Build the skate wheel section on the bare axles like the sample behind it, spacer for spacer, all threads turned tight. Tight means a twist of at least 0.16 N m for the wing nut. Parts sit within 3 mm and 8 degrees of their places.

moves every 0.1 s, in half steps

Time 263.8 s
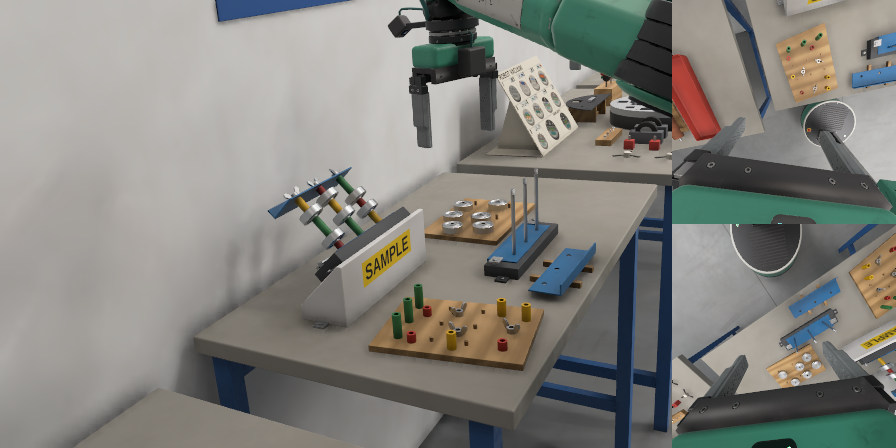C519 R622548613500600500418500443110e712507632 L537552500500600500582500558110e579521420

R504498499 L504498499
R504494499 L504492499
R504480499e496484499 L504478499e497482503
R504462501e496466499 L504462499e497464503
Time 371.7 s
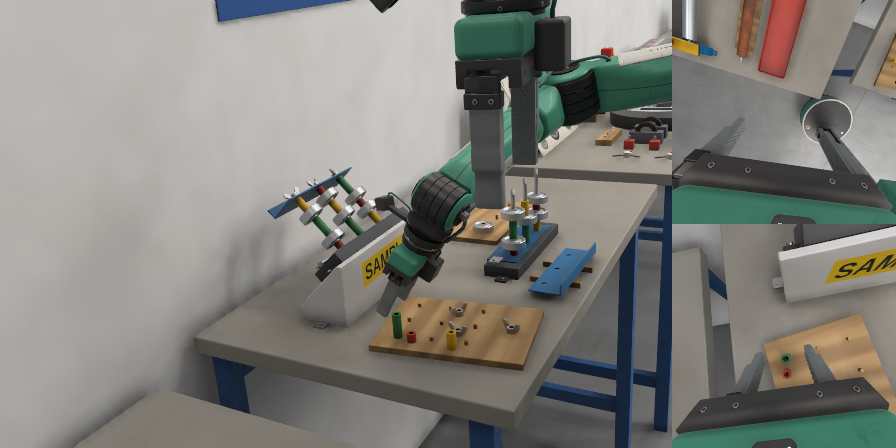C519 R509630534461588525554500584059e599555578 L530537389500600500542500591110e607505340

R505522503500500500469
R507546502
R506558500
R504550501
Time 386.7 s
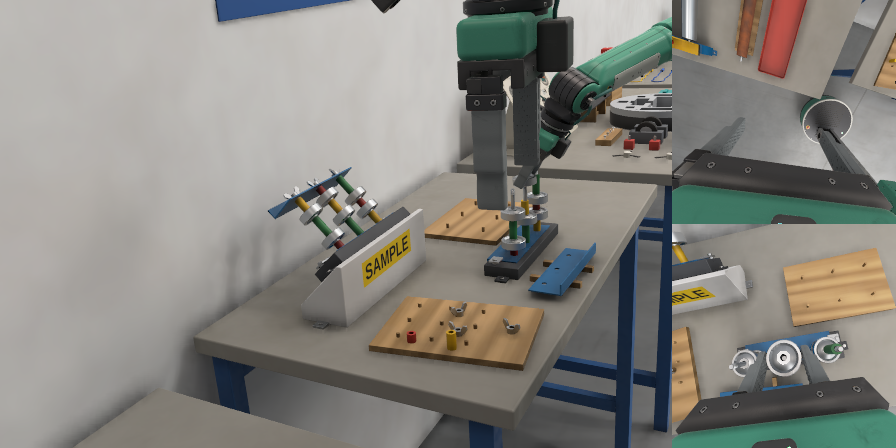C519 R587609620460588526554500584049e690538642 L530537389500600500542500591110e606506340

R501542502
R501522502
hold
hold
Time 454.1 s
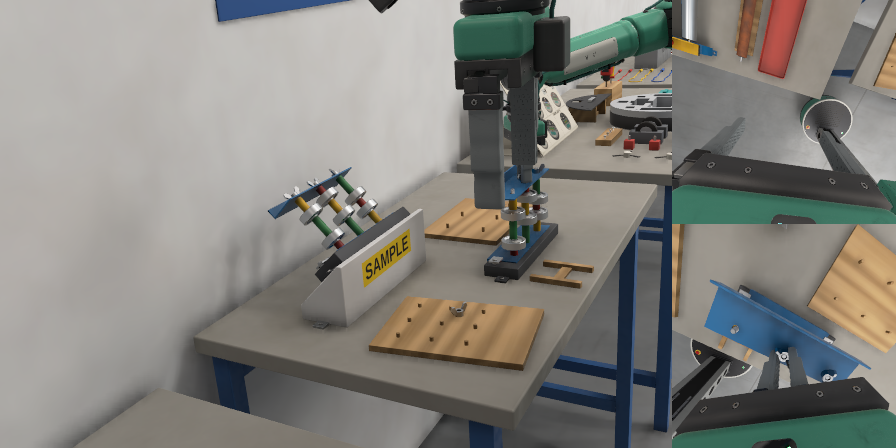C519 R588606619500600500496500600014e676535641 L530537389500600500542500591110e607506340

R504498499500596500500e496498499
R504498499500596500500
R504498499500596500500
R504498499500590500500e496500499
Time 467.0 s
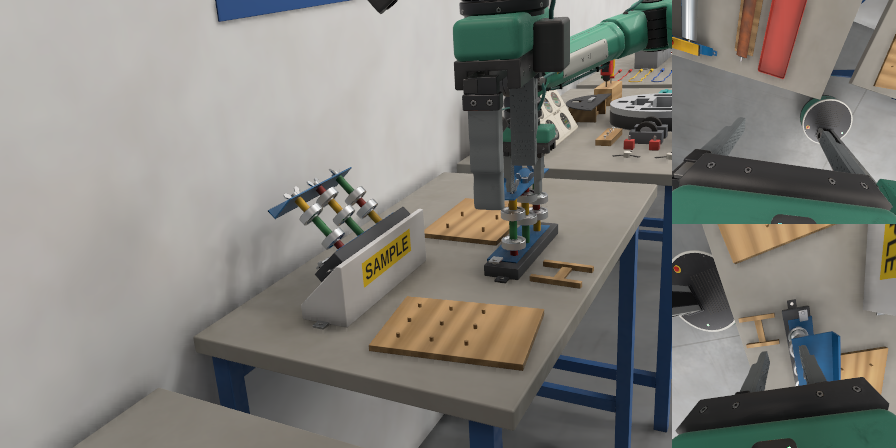C519 R580604595500600500415500553043e661535638 L530537389500600500542500591110e606506340

R491498537
R506498544
R525500545
R537500537
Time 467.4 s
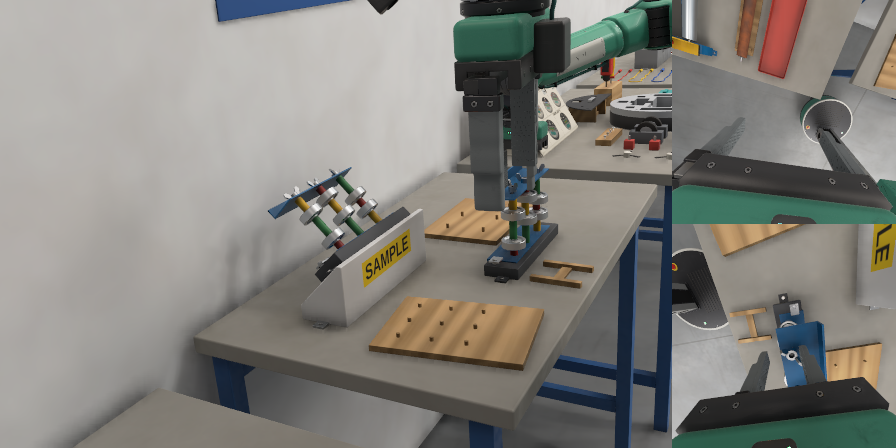C519 R580604601500600500415500553044e665534639 L530537389500600500542500591110e607506340

R543500516
R540498494
R530500476
R516500464
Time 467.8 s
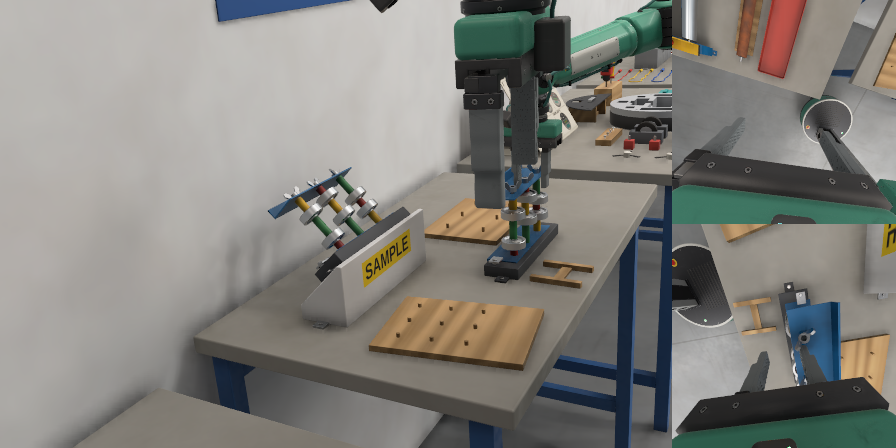C519 R587604602499600500415499553044e671535640 L530537389500600500542500591110e607506340

R496498455
R477498455
R467498468
R463500489
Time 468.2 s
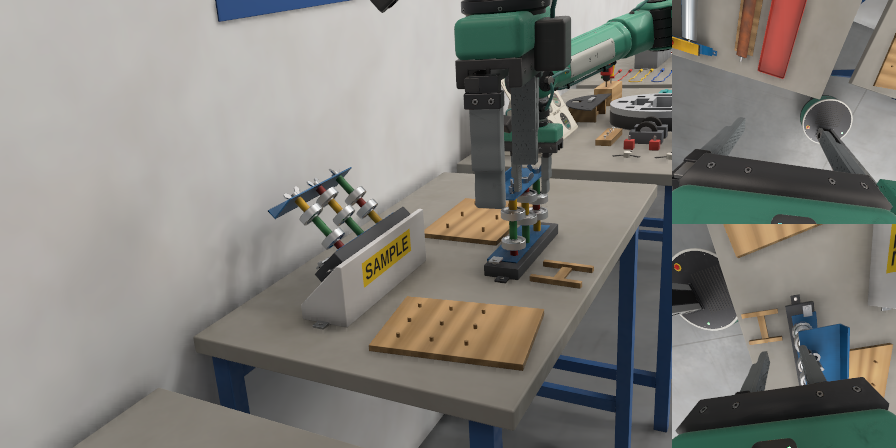C519 R584604594500600501416500553044e664535639 L530537389500600500542500591110e606506340

R468498510e472492492
R477498526e484494495
R494498540
R512500546
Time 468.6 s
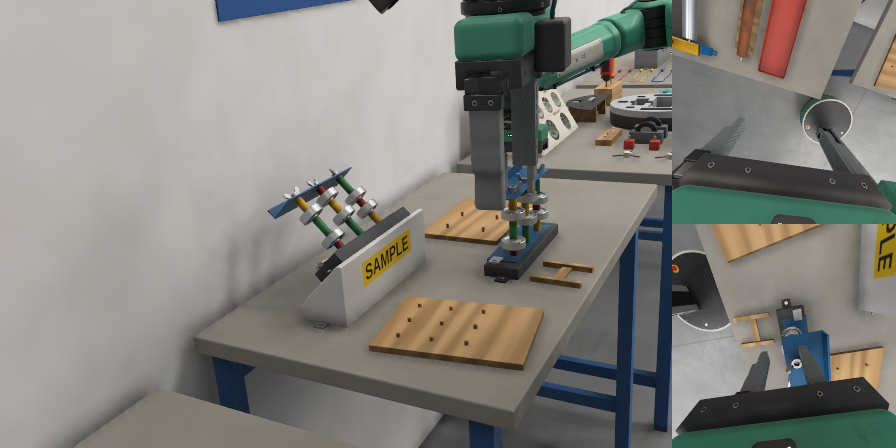C519 R579604598500600500415500553044e661534638 L530537389500600500542500591110e607505340

R528500542
R537500532
R542500512
R541498489
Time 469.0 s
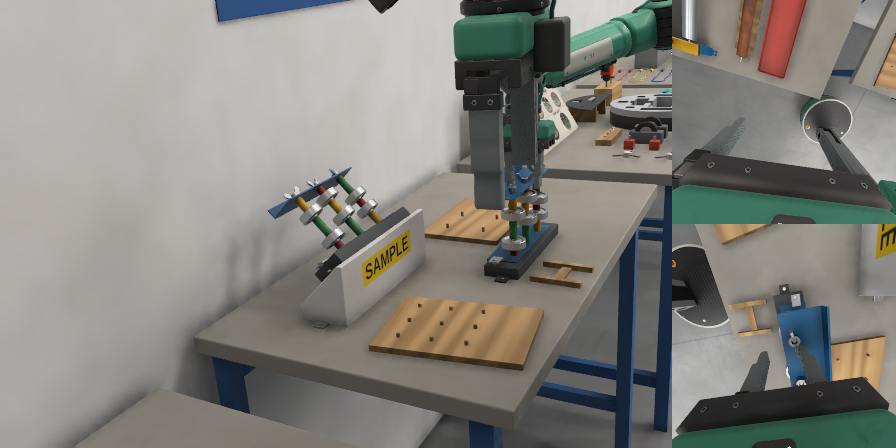C519 R585605604500600500415500553045e669535640 L530537389500600500542500591110e607505340

R529498472
R511498461
R490500455
R476500457
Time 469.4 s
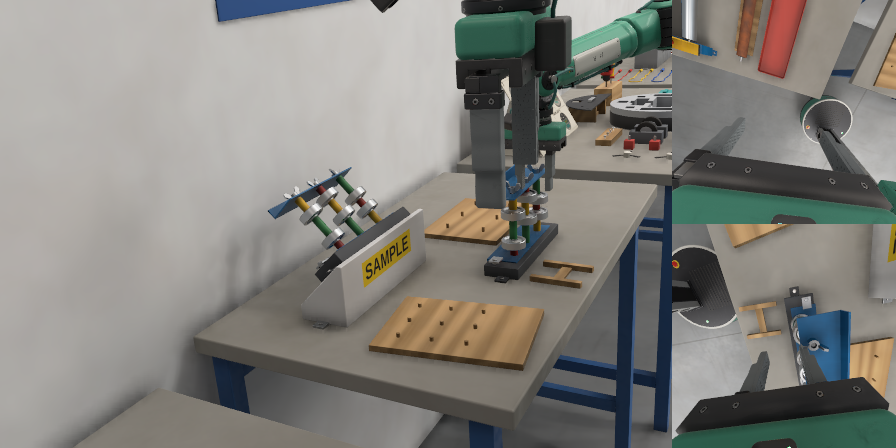C519 R587605598500600501416499554044e668535640 L530537389500600500542500591110e606505340

R466500473
R465498494e463494489
R469498514
R477498528
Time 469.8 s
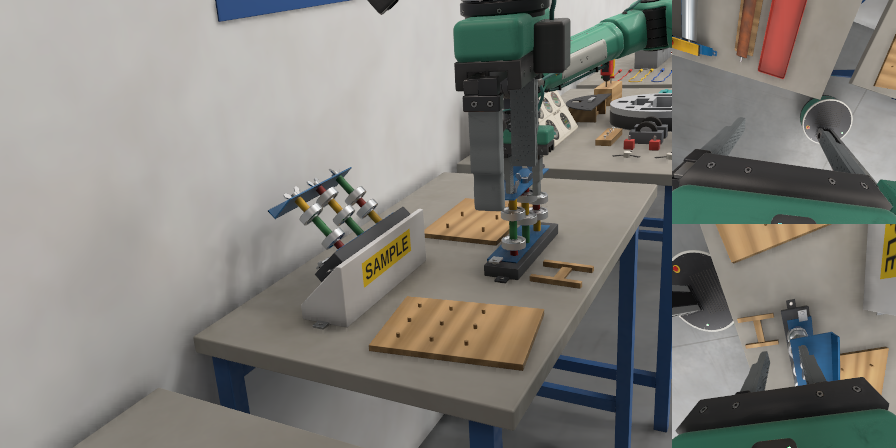C519 R580605595500600500415500553043e661534638 L530537389500600500543500591110e606506340

R496498541
R517500547
R532500540
R539500530
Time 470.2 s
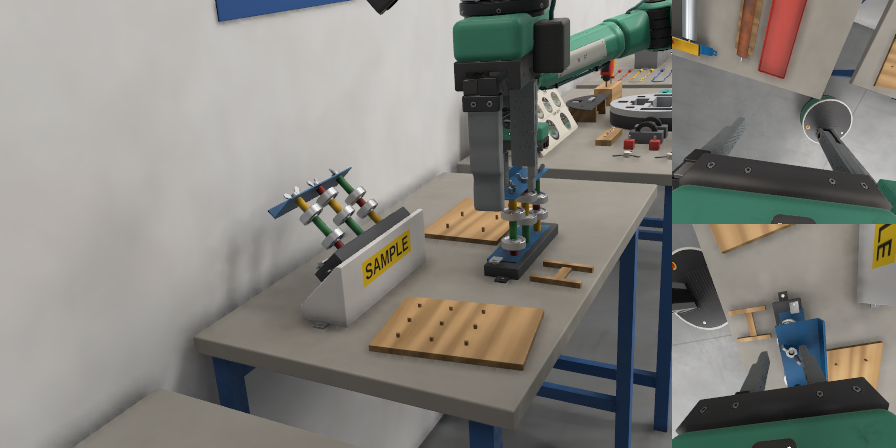C519 R580605602500600500415500553044e666535639 L530537389500600500542500591110e607506340

R542500506
R539498485
R524498469
R506498460
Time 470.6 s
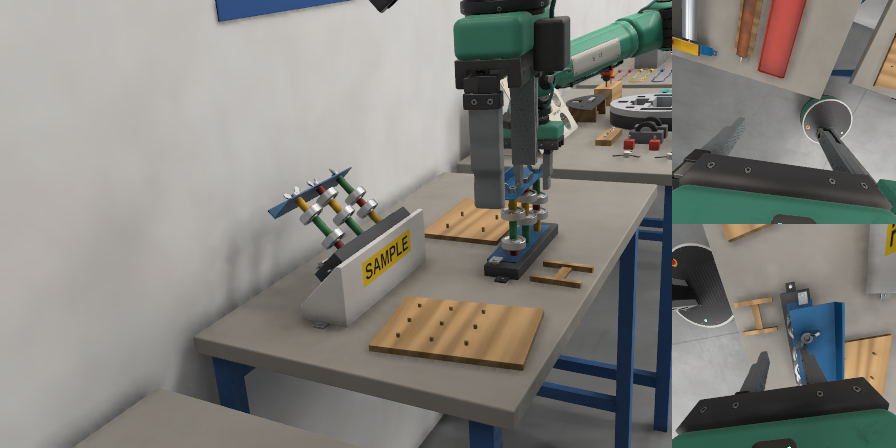C519 R588605602500600500416499554044e671535640 L530537389500600500542500591110e606506340

R488500456e462494491
R473500460
R465498475
R464498499
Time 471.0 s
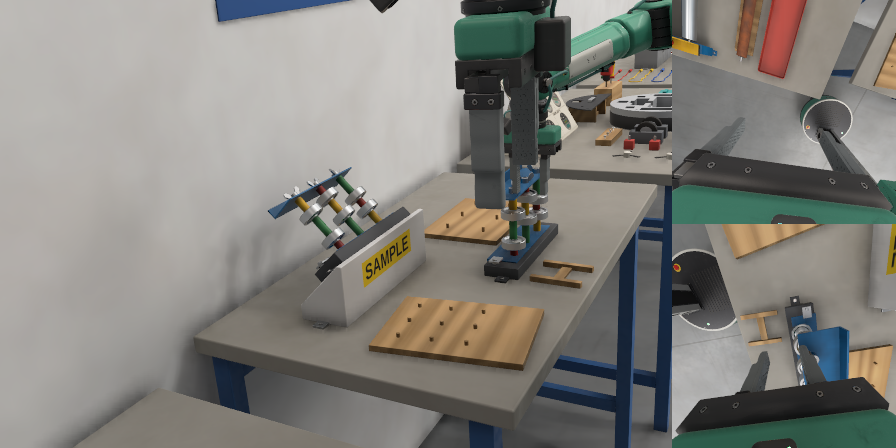C519 R584605594500600501415500553044e663534638 L530537389500600500542500591110e606506340

R472498517
R482500531
R501500542
R515500548
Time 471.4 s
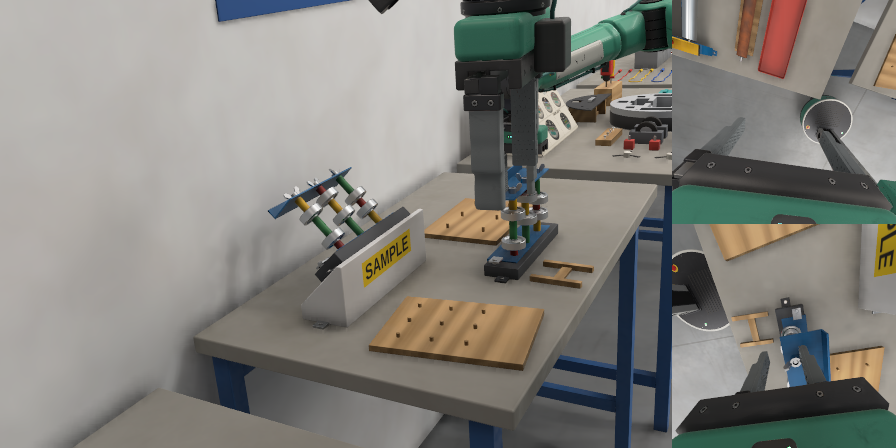C519 R579605599500600500415500553044e662535638 L530537389500600500542500591110e606506340

R504502532
R489504512
R487502498
hold
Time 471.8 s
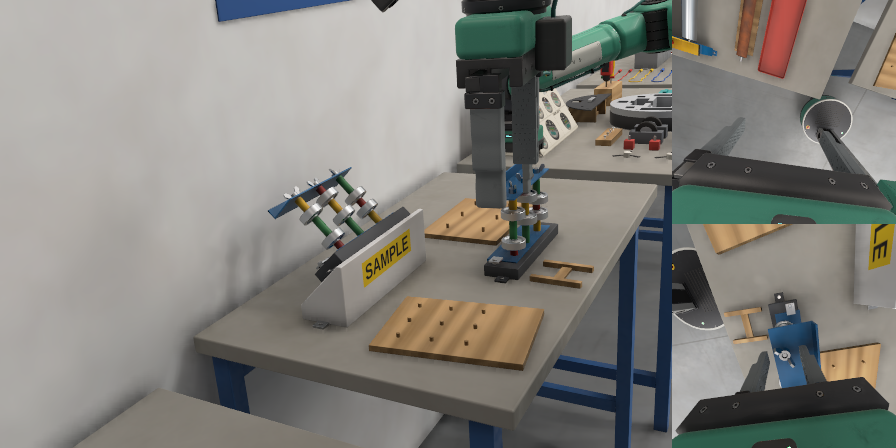C519 R578606603500600500415500553044e662535638 L530537389500600500542500591110e606506340

hold
hold
hold
hold
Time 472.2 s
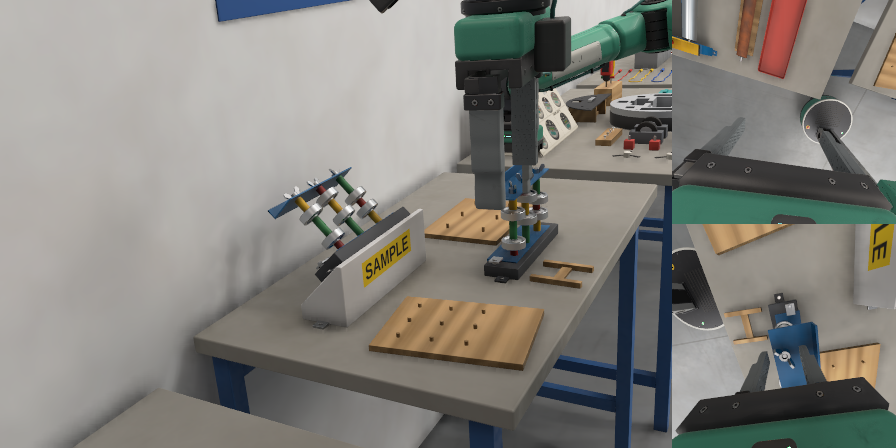C519 R578606603500600500415500553044e662535638 L530537389500600500542500591110e607506340

R502498499500500500460
R502498499500500500460
R503498501500500500464
hold
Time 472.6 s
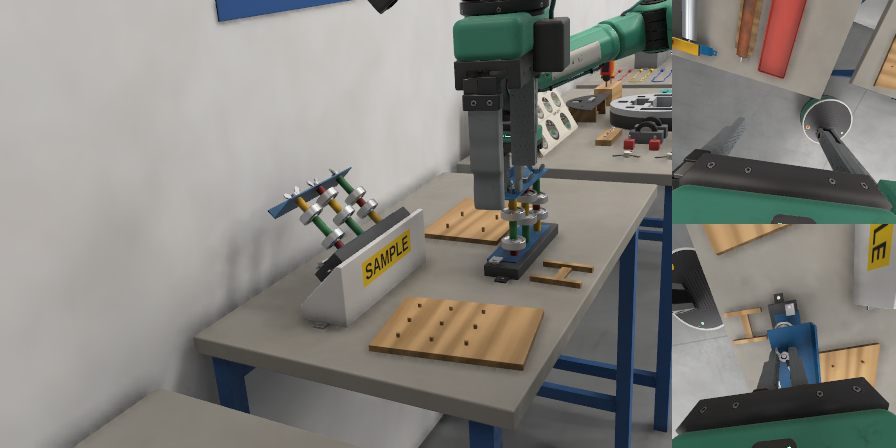C519 R577606603500600500415500553015e662535638 L530537389500600500542500591110e607506340

hold
hold
R504498499500524500500
R504498499500566500500e497494499
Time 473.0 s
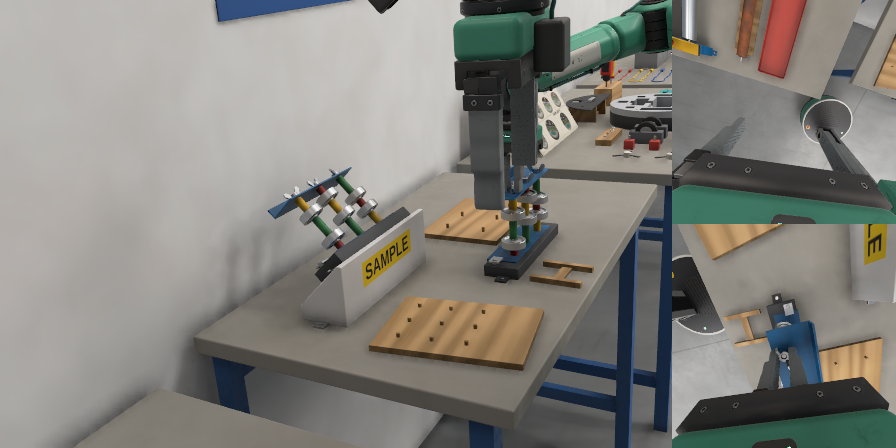C519 R577606603500600500423500564014e662535638 L530537389500600500542500591110e607506340

R504498499498596501500
R504498499500606500500
R504498499500608500500
R504498499500608500500e493498498
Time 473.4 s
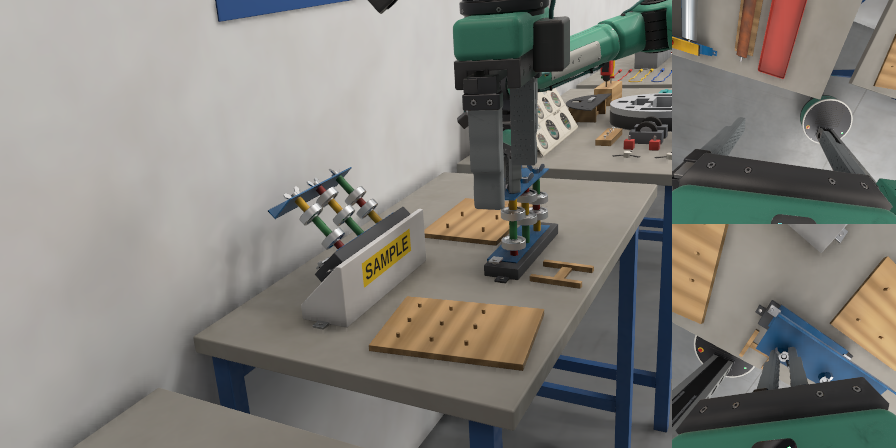C519 R577606603500600500489500599014e662535638 L530537389500600500542500591110e607506340

R504498499500608500500
R504498499500608500500
R504498499500608500500e500498500
R504498499500608500500
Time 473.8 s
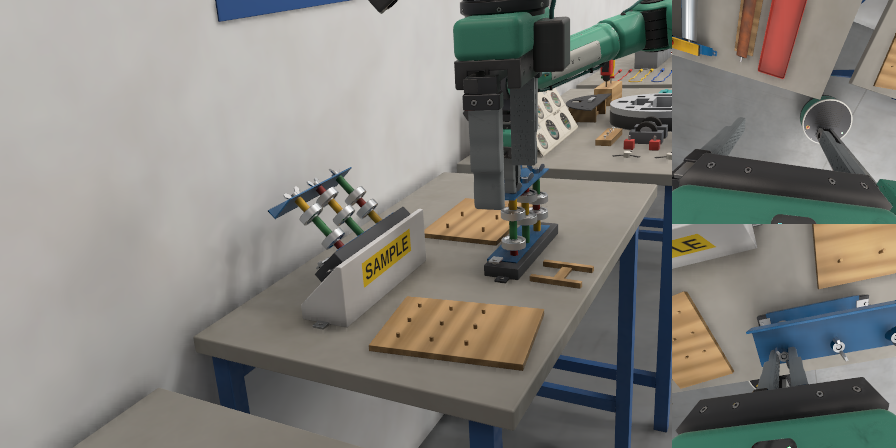C519 R577606603500600500562500578014e662535638 L530537389500600500542500591110e607506340

R504498499500600500500
R504498499498582501500
R504498499498558501500
R502498499500530500500
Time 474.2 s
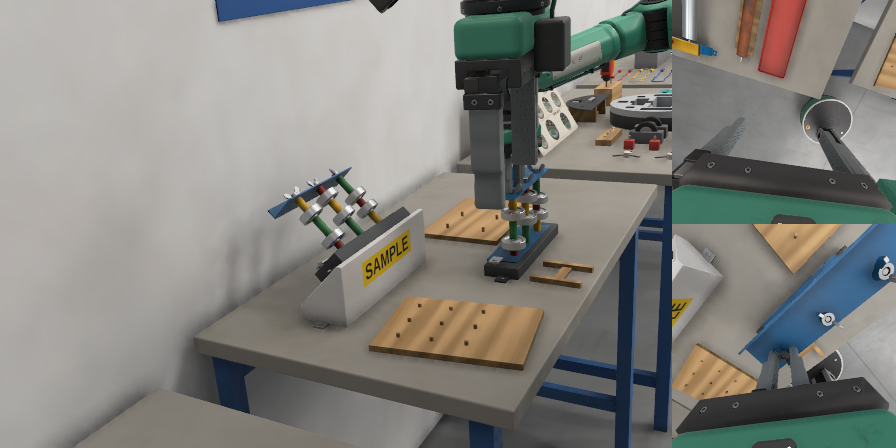C519 R578606603500600500591500542017e662535638 L530537389500600500542500591110e607506340

R502498499
hold
hold
R502498499500510500527
hold
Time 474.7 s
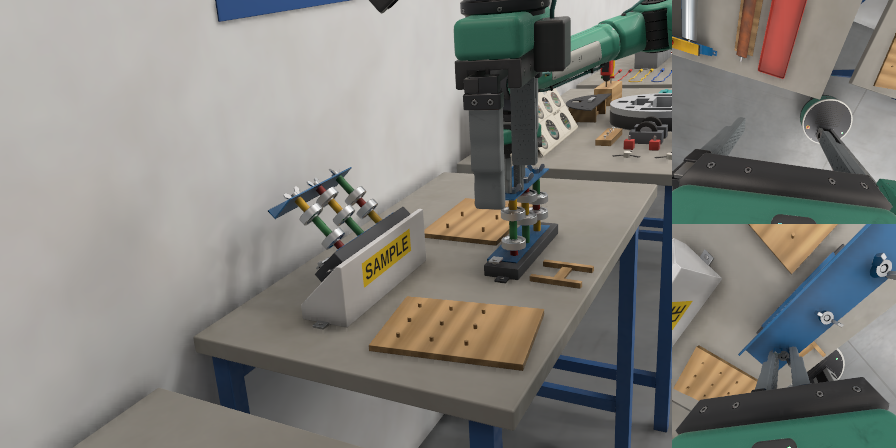C519 R578606603500600500592500539025e662535638 L530537389500600500542500591110e606506340

hold
hold
R503492501
R503478501
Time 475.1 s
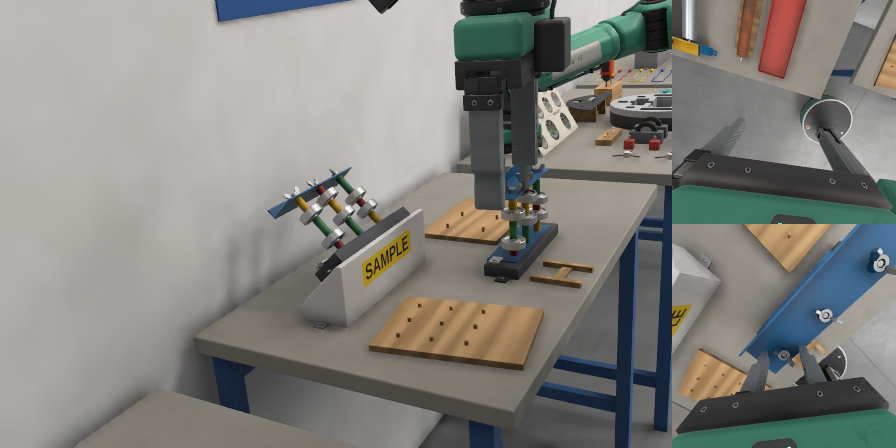C519 R578605603500600500593500536044e662535638 L530537389500600500542500591110e606506340

R504454501e502476499
R510430497
R525418486
R550424472
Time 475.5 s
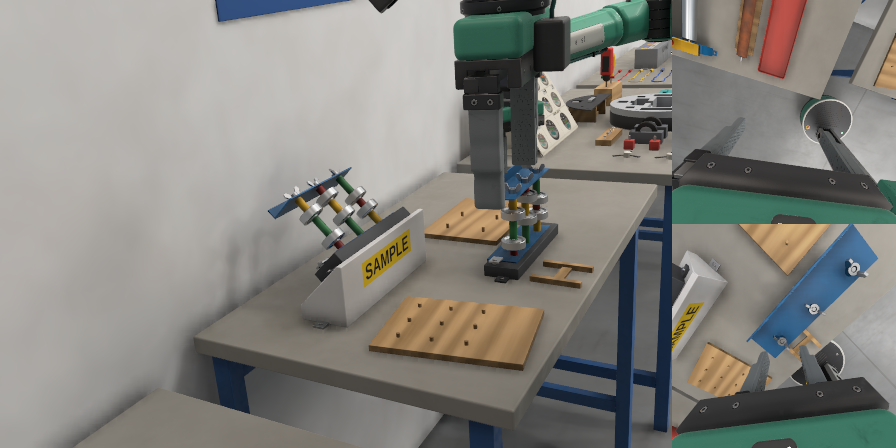C519 R579595602500600500593500536044e664529638 L530537389500600500542500591110e607506340

R567432460
R576442455
R567456460
R548472472e524488503
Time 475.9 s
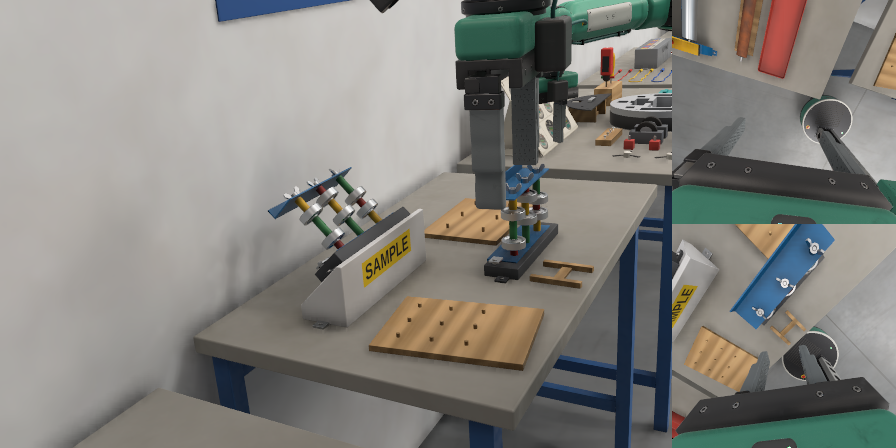C519 R594580593499600501593500536044e673525640 L530537389500600500542500591110e606506340

R527484485e513486500
Re502494499
hold
R504500501
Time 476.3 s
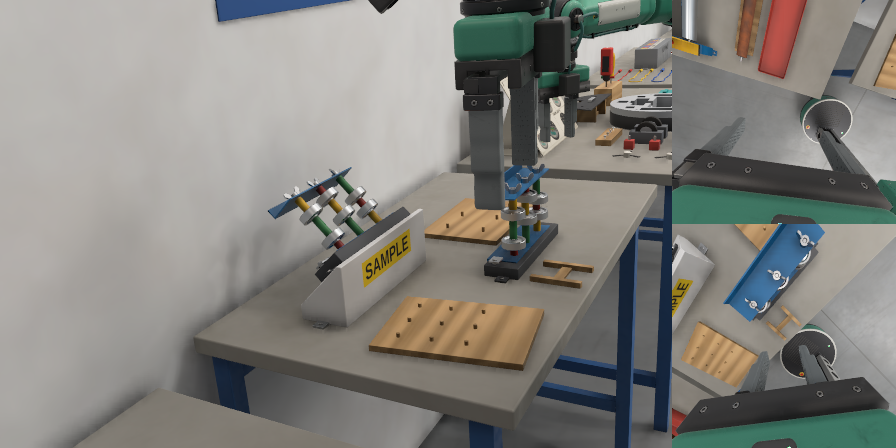C519 R596579591500600500593500536044e675524640 L530537389500600500542500591110e606506340

R504498501
hold
hold
hold
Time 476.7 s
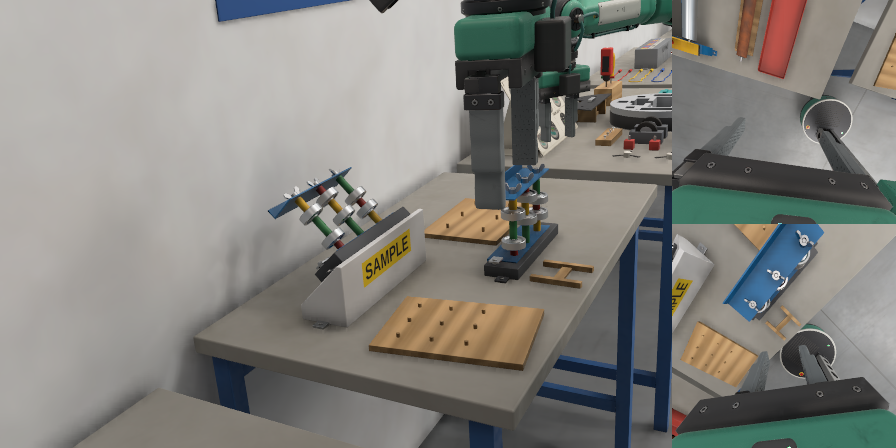C519 R597578591500600500593500536044e675524640 L530537389500600500542500591110e606506340

hold
hold
hold
hold
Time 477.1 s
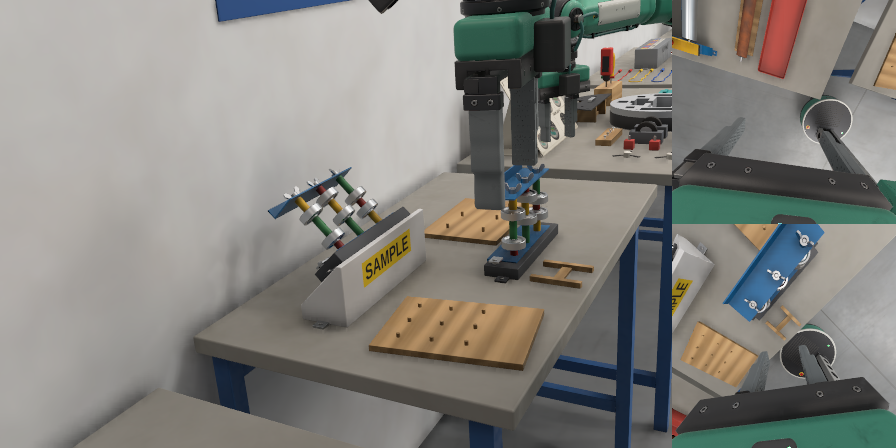C519 R597578591500600500593500536044e675524640 L530537389500600500542500591110e606506340

done
